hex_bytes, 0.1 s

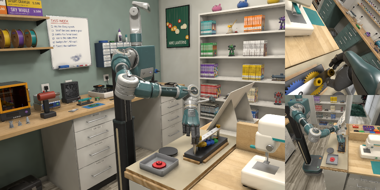R 219 435 1039, -1 100 0, -15 0 -99, 32, tips 15 23 124, 24 71 125, 7 70 126, -10 40 65, -21 39 59. Base. Camera 550, -1 20 98, 100 5 0

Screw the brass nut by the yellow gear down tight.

8008057E77FF7FF658AA3800800800800800800800800800800800800800800800800800800
